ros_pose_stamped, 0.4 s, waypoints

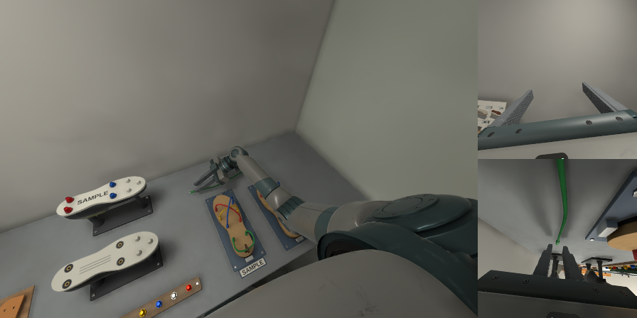R 637 -72 858, 12 81 -58, -99 15 1, 26. L 430 512 1354, 99 -9 -7, -7 -96 28, 128. Base. Head -27 49. Camera 123 -34 1601, 59 -30 -75, -45 -89 0
right_pose: {position: {x: 0.6369, y: -0.0722, z: 0.8584}, orientation: {x: -0.579, y: 0.674, z: 0.301, w: 0.346}}
right_gripper: {position: 0.0264}
left_pose: {position: {x: 0.4300, y: 0.5116, z: 1.3545}, orientation: {x: 0.728, y: 0.073, z: 0.669, w: 0.128}}
left_gripper: {position: 0.1280}
base: {forward: 0.0000, left: 0.0000, turn_left: 0.000}
head: {pan: -0.469, tilt: 0.847}

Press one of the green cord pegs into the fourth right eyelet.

right_pose: {position: {x: 0.6376, y: -0.0687, z: 0.8509}, orientation: {x: -0.579, y: 0.676, z: 0.298, w: 0.345}}
left_pose: {position: {x: 0.4301, y: 0.5115, z: 1.3545}, orientation: {x: 0.728, y: 0.072, z: 0.670, w: 0.128}}
base: {forward: 0.0001, left: 0.0000, turn_left: 0.000}
